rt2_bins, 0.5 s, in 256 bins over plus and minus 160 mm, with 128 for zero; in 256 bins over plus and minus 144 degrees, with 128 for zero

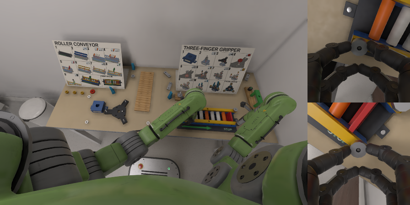R 377 -469 77, 0 1 -100, 66 -75 -1, 19, tips 17 -17 146, 18 17 146, -18 6 142, -18 -6 143. L 372 -142 76, 1 0 -100, 29 -96 0, 18, tips 20 17 146, 18 -17 146, -18 -6 143, -18 5 143. Base. Camera 97 2 793, 47 4 -88, 8 -100 0

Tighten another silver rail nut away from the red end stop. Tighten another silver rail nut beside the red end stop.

0 128 128 128 128 128 128 185 129 120 128 128 136 129 128 142 132 128 113 132 128 128 128 128 128 128 189 127 135 128 128 121 129 128 115 131 128 142 131 128 128 128
